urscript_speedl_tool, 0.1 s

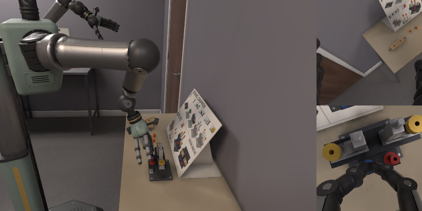R -14 556 763, 45 88 -14, -17 -7 -98, 0, tips 0 -8 145, 23 100 131, 0 7 147, -23 100 131. L -297 130 1353, 80 56 -20, -47 38 -80, 126, tips 0 76 145, 23 -74 147, 0 -74 147, -23 -74 147. Camera 657, 1 41 91, 100 -3 0

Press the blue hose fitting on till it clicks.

speedl(in_tool([-0.020, -0.010, 0.032, 0.00, 0.00, 0.00]), a=5) # right
rq_move(255) # right
set_thumb([0.000, 0.125, -0.095]) # right
set_index([0.000, -0.024, 0.018]) # right
set_middle([0.000, -0.166, -0.181]) # right
set_ring([0.000, -0.019, 0.018]) # right
speedl(in_tool([-0.003, 0.001, -0.005, 0.00, 0.00, 0.00]), a=5) # left
rq_move(0) # left
set_thumb([0.000, 0.000, 0.000]) # left
set_index([0.000, 0.000, 0.000]) # left
set_middle([0.000, 0.000, 0.000]) # left
set_ring([0.000, 0.000, 0.000]) # left
